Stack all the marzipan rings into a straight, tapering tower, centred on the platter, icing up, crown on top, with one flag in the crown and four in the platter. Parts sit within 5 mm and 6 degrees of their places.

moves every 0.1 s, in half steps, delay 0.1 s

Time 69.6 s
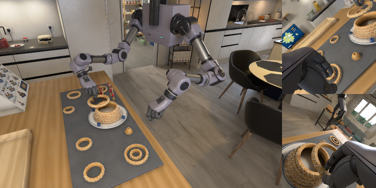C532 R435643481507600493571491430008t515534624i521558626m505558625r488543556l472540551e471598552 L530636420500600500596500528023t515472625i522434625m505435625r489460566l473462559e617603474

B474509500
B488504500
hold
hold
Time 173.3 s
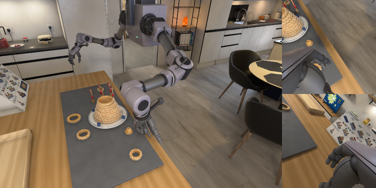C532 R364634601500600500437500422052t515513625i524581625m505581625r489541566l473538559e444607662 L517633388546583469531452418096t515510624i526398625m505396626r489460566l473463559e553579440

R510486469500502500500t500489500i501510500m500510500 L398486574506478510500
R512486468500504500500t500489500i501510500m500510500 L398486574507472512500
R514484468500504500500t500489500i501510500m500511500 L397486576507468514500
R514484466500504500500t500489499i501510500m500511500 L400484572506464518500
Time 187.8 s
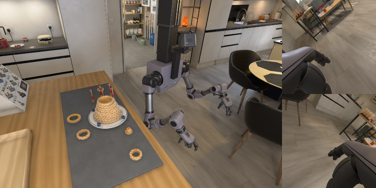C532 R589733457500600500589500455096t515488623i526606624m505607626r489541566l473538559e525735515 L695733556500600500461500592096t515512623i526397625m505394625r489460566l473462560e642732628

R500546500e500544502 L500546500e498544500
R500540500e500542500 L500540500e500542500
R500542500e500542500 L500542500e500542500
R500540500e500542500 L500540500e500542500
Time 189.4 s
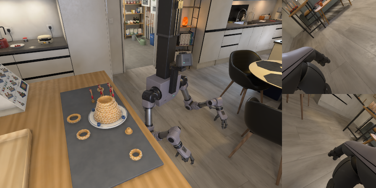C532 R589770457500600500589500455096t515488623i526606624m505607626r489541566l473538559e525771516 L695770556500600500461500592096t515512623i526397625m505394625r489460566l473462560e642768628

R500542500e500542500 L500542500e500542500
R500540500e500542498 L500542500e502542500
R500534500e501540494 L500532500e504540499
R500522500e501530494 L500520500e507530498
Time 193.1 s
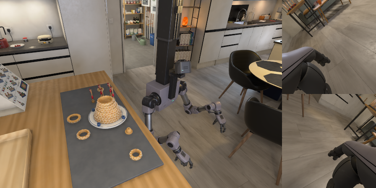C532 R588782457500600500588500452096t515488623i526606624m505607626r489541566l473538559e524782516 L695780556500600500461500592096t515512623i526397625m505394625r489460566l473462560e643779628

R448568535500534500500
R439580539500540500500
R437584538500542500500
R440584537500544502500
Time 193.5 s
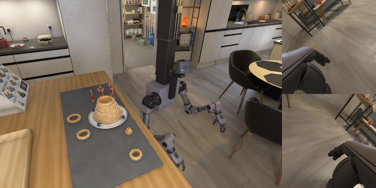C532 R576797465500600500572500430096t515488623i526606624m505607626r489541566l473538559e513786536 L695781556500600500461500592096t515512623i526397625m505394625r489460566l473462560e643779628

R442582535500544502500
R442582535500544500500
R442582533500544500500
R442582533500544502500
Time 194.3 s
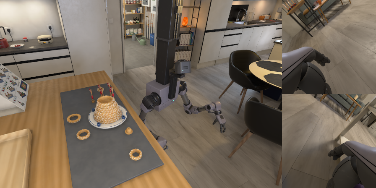C532 R552833479500600500515500401096t515488623i526606624m505607626r489541566l473538559e502781570 L695780556500600500461500592096t515512623i526397625m505394625r489460566l473462560e643779628

R441598531500544500500
R443598529498542500500
R441602529500540502500
R444604527500538500500
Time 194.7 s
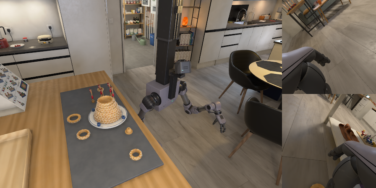C532 R540854485500600500485500401096t515488623i526606624m505607626r489541566l473538559e499779573 L695781556500600500461500592096t515512623i526397625m505394625r489460566l473462560e643779628

R447602524500534500500
R449602523500532500500
R457586516500524500500
R470564511500516500500
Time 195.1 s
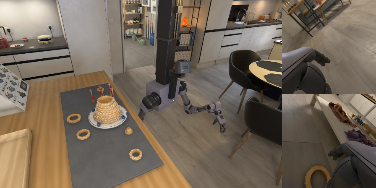C532 R529874490500600500464500407096t515488623i526606624m505607626r489541566l473538559e500781569 L695781556500600500461500592096t515512623i526397625m505394625r489460566l473462560e643779628

R485538504500510500500
hold
R500500500
hold
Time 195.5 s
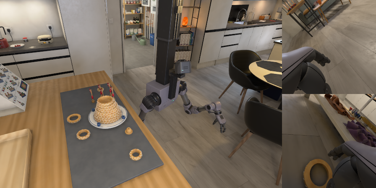C532 R527879491500600500460500408096t515488623i526606624m505607626r489541566l473538559e501782567 L695780556500600500461500592096t515512623i526397625m505394625r489460566l473462560e643779628

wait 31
R499502498
R498514493
R495528486
R496542483
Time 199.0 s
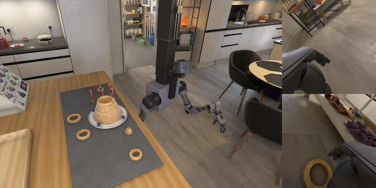C532 R527881490500600500460500408096t515488623i526606624m505607626r489541566l473538559e502783565 L695781556500600500461500592096t515512623i526397625m505394625r489460566l473462560e643779628

R496548485
R498540491
R499528498
R500516502
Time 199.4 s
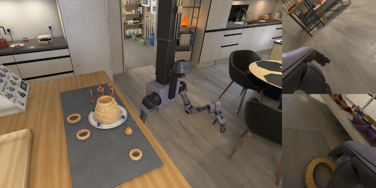C532 R526889487500600500460500408096t515488623i526606624m505607626r489541566l473538559e506785558 L695780556500600500461500592096t515512623i526397625m505394625r489460566l473462560e643779628

hold
hold
hold
hold
hold
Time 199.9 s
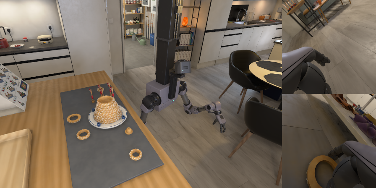C532 R526891487500600500460500408096t515488623i526606624m505607626r489541566l473538559e506785558 L695781556500600500461500592096t515512623i526397625m505394625r489460566l473462560e643779628

R500500500
R500500498
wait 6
Rt500507502i500499501m500498500
Rt500510502i500496501m500495500
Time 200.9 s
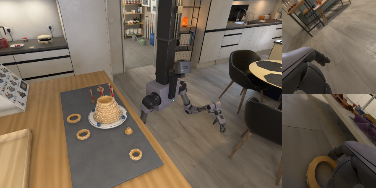C532 R526891487500600500460500408096t515488623i526605624m505607626r489541566l473538559e506785558 L695781556500600500461500592096t515512623i526397625m505394625r489460566l473462560e643779628

Ri500495501
Rt500505500i499493501m500496500
Rt500499500i500499500m500496500
Rm500496500
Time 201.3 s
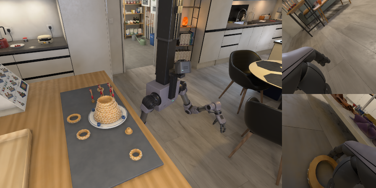C532 R526891487500600500460500408090t515495624i525600625m505601626r489541566l473538559e506785558 L695781556500600500461500592096t515512623i526397625m505394625r489460566l473462560e643779628

Rm500500499
Rt500507501i500497501m500499500
Rt500512501i500494501m500497500r500500498l500500498
Rt500514502i499493502m500494501r500500497
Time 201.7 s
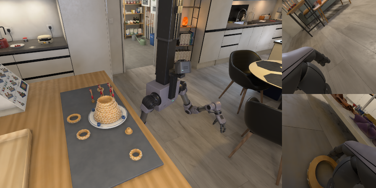C532 R526891487500600500460500408089t515496625i525600625m505601625r489541565l473538559e506785558 L695781556500600500461500592096t515512623i526397625m505394625r489460566l473462560e643779628

Rr500500497l500500497
Rt501512501i499492501m500493500r500500497
Rt501511501m500494500r500500497l500500498
Rr500500497l500500498
hold
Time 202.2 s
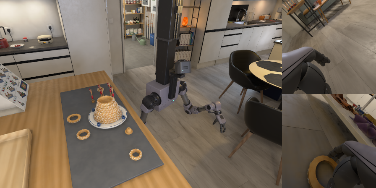C532 R526891487500600500460500408086t515498625i525598626m505599625r489541560l473538555e506785558 L695781556500600500461500592096t515512623i526397625m505394625r489460566l473462560e643779628

Ri500495501r500501497l500501498
R500494500
R500484500
R500470500t501511501r500501498l500501498
R500458500
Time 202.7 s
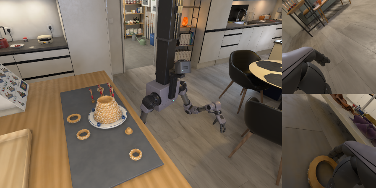C532 R526888487500600500460500408085t515498625i525598626m505599625r488542557l473539553e504784560 L695780556500600500461500592096t515512623i526397625m505394625r489460566l473462560e643779628

R511438498500498500500
R526418496500496500500
R541402492500486500500
R551392486500476500500
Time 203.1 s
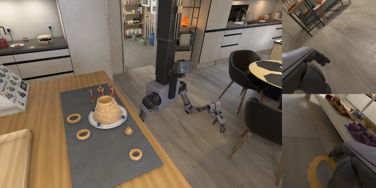C532 R530874486500600500462500407085t515498625i525598626m505599625r488542556l472539551e500782567 L695781556500600500461500592096t515512623i526397625m505394625r489460566l473462560e643779628

R554388480500468500500
R557386477500462500500
R558392475500458500500
R556398474498456500500
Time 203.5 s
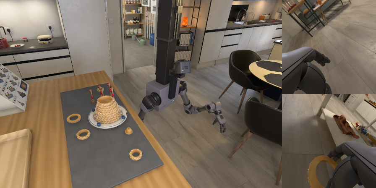C532 R541851482500600501485501401085t515498625i525598626m505599625r488542556l472539551e500780571 L695781556500600500461500592096t515512623i526397625m505394625r489460566l473462560e643779628

R558402473498452500500
R556406473500452500500
R555414470500454500500
R555416470500454500500
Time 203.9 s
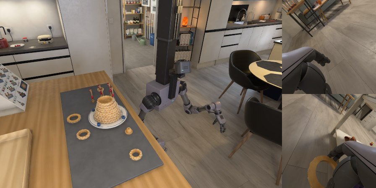C532 R553831477500600500518500402085t515498625i525598626m505599625r488542556l472539551e502782567 L695781556500600500461500592096t515512623i526397625m505394625r489460566l473462560e643779628

R555416470500452500500
R555420470500452500500
R557420469500454500500
R558418467500454500500
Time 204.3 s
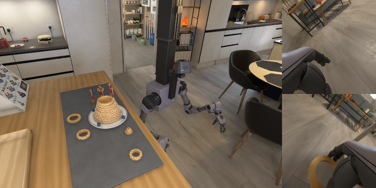C532 R564814471500600500551500414085t515498625i525598626m505599625r488542556l472539551e505785553 L695781556500600500461500592096t515512623i526397625m505394625r489460566l473462560e643779628

R560416463500454500500
R563416462500454500500
R567412461502456500500
R568412459502458500500
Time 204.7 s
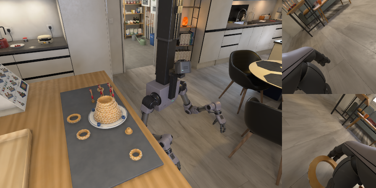C532 R577796464500600499576500435085t515498625i525598626m505599625r488542556l472539551e514785530 L695781556500600500461500592096t515512623i526397625m505394625r489460566l473462560e643779627

R560422463500466498500
R548440473500476498500
R526466486500486500500
R509486496
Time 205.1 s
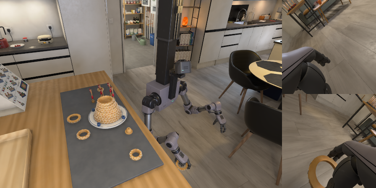C532 R589781456500600500589500454085t515498625i525598626m505599625r488542556l472539551e526781515 L695780556500600500461500592096t515512623i526397625m505394625r489460566l473462560e643779627

R500500502500500498500
hold
hold
hold
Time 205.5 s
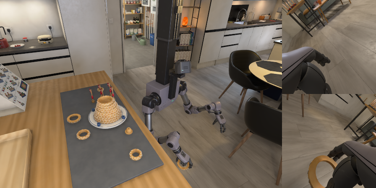C532 R589781457500600500589500455085t515498625i525598626m505599625r488542556l472539551e525781514 L695781556500600500461500592096t515512623i526397625m505394625r489460566l473462560e643779628

R502498499 L502496499
R500492500e504490501 L500492500e500490500
R500484500e502482500 L500484500e498482501
R500476500e502476500 L500478500e498476501
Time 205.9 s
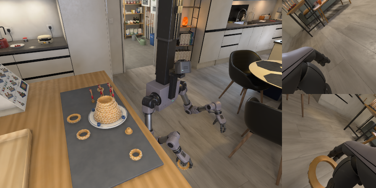C532 R589779456500600500589500455085t515498625i525598626m505599625r488542556l472539551e525779514 L695779556500600500461500592096t515512623i526397625m505394625r489460566l473462560e643777627

R500472500e502472500 L500472500e500472500
R500466500e502464500 L500464500e500464500
R500458500e500458500 L500458500e500458500
R500454500e503456497 L500454500e502456500
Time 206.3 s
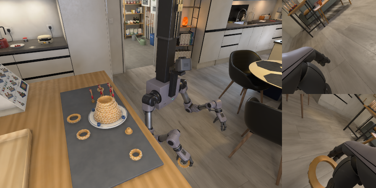C532 R589773456500600500589500455085t515498625i525598626m505599625r488542556l472539551e525772514 L695772556500600500461500592096t515512623i526397625m505394625r489460566l473462560e643770627

R500446500e504454493 L500448500e504454499
R500448500e503454495 L500448500e505454497
R500452500e502456499 L500454500e502456500
R500460500e500458500 L500460500e498460500
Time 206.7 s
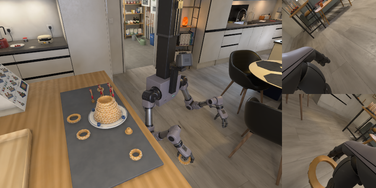C532 R589762456500600500589500455085t515498625i525598626m505599625r488542556l472539551e526763514 L695762556500600500461500592096t515512623i526397625m505394625r489460566l473462560e644761627

R498460500e500458500 L500460500e498458500
R498458500e500456500 L500458500e500458500
R500458500e502458499 L500458500e500458500
R500458500e502458500 L500458500e500458500
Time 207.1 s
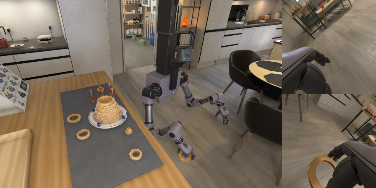C532 R589753456500600500589500455085t515498625i525598626m505599625r488542556l472539551e526754514 L695753556500600500461500592096t515512623i526397625m505394625r489460566l473462560e644752627

R500458500e502458499 L500458500e500458500
R500458500e502458500 L500458500e500458500
R500458500e502458500 L500460500e498458500
R500458500e502458499 L500458500e500458500
